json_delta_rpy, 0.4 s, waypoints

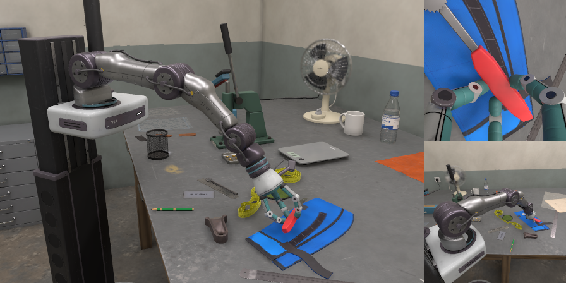R 683 -23 905, 59 -2 -81, 36 -89 29, 22, tips 0 -14 122, 21 12 123, -13 7 121. Camera 911 -846 1386, -44 84 -32, 88 47 -1

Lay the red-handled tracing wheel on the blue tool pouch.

{"arm": {"position": {"x": 0.0, "y": 0.2, "z": -2.4}, "grip": 0.06, "thumb": {"thumb_x": 1.0, "thumb_y": 7.1, "thumb_z": -3.1}, "index": {"index_x": -19.9, "index_y": -15.0, "index_z": -11.9}, "middle": {"middle_x": 9.0, "middle_y": 4.0, "middle_z": -2.0}}}
